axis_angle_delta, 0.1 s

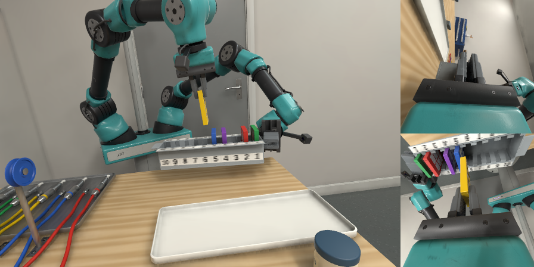R 706 12 257, -16 20 -97, -54 -84 -8, 11. L 818 150 109, 67 -74 0, 0 0 100, 8. Camera 1188 -255 291, -85 45 -26, 49 87 -9

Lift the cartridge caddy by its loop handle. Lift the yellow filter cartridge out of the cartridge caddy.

right position: -2.8 -4.0 2.2; rotation: 0.83 -0.56 0.00 2.2; gripper: 0.0
left position: 0.0 0.0 2.5; rotation: -0.81 0.58 0.08 0.6; gripper: 0.0
